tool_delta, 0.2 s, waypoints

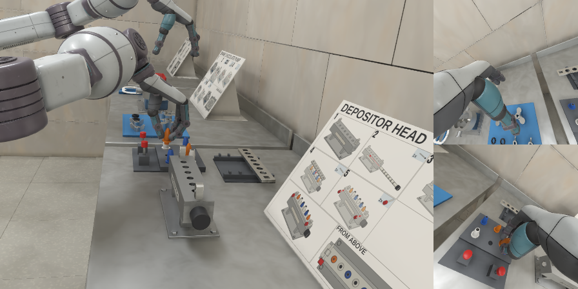R -112 307 1076, 0 100 1, 97 0 22, 9, tips 22 43 153, 33 72 155, 9 72 154. L -125 101 1352, 0 100 0, -85 0 -53, 119, tips 21 13 152, 30 -130 154, 6 -130 154. Camera 399, 3 29 96, 100 -9 0

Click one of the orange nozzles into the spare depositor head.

R408470479500500501491t501507498i499496499m500496498 L501501499500500500500
